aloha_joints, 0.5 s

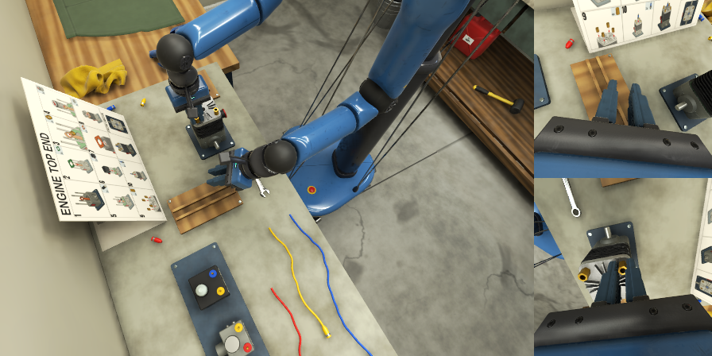R joints -40 50 41 0 -92 107, 554 185 171, 0 0 -100, 92 39 0, 14. L joints 32 -8 106 34 -60 134, 512 354 127, 76 -10 -64, -14 -99 0, 20. Torso joints 824. Base. Camera 418 678 853, -6 -39 -92, -100 8 3
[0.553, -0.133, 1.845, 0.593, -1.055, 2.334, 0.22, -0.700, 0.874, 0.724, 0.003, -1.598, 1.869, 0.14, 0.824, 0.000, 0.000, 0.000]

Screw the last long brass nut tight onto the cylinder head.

[0.553, -0.133, 1.845, 0.594, -1.055, 2.334, 0.22, -0.700, 0.875, 0.722, 0.003, -1.598, 1.868, 0.30, 0.824, 0.000, 0.000, 0.000]
